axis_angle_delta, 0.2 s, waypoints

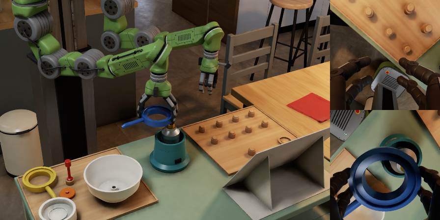R 569 22 223, -1 -1 -100, 79 62 -1, 108, tips 18 -62 147, 18 62 147, -18 61 147, -18 -63 147. L 494 369 182, 0 0 -100, 49 -87 0, 46, tips 18 31 147, 18 -31 147, -18 -30 146, -18 30 146. Base. Camera 1677 -914 1144, -64 56 -53, 65 76 2

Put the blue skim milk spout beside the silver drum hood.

right position: 2.2 3.1 -0.2; rotation: 0.54 -0.84 0.06 0.7; gripper: 9.3; thumb: 0.0 1.2 0.2; index: 0.0 -2.0 0.2; middle: 0.0 -1.8 0.2; ring: 0.0 2.0 0.2
left position: 0.0 0.0 0.0; rotation: -0.58 0.81 0.04 0.1; gripper: 4.6; thumb: 0.0 0.0 0.0; index: 0.0 0.0 0.0; middle: 0.0 0.0 0.0; ring: 0.0 0.0 0.0
base: 0.0 0.0 0.0
